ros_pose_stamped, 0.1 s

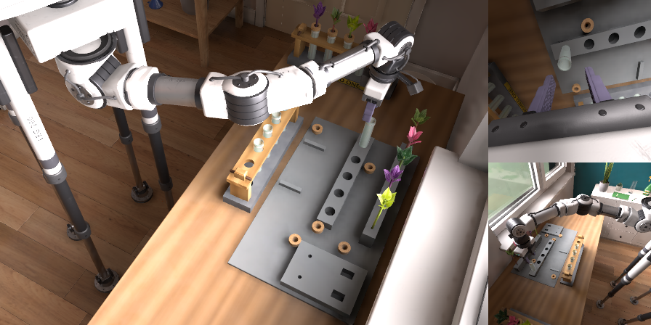R 597 556 956, -1 -1 -100, 42 -91 1, 48. Base. Camera 1083 -234 1880, -47 37 -80, 60 80 1
pose: {position: {x: 0.5972, y: 0.5557, z: 0.9562}, orientation: {x: 0.976, y: 0.216, z: -0.005, w: 0.004}}
gripper: {position: 0.0483}
base: {forward: 0.0000, left: 0.0000, turn_left: 0.000}

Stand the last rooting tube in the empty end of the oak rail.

pose: {position: {x: 0.6020, y: 0.5642, z: 0.9498}, orientation: {x: 0.976, y: 0.216, z: -0.001, w: 0.002}}
base: {forward: -0.0001, left: 0.0000, turn_left: 0.000}
